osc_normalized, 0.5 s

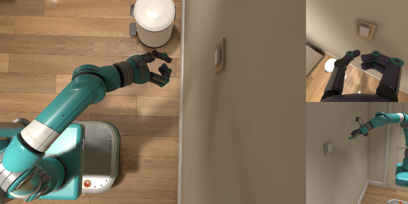R 490 366 1214, 79 38 -48, 45 -89 3, 0, tips 0 0 121, 10 14 91, -10 14 91. Camera 457 188 1925, 0 9 -100, 100 3 0

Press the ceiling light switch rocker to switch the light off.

[0.280, 0.164, -0.053, 0.101, -0.176, -0.347, 1.00, 0.000, 0.009, -0.002, 0.000, -0.021, 0.004, 0.000, -0.021, 0.004]
